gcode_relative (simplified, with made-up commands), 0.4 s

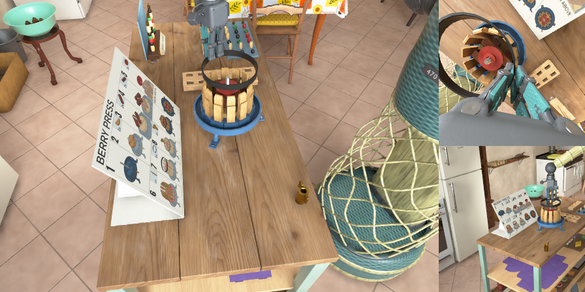R 687 -313 241, -2 4 -100, 29 -95 -4, 7. Base. Camera 909 414 726, -19 -61 -77, -95 32 -1

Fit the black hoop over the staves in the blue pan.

G91 G1 X-0.2 Y-8.1 Z-22.2 A-0.1 B-0.1 C0.3 S0.1
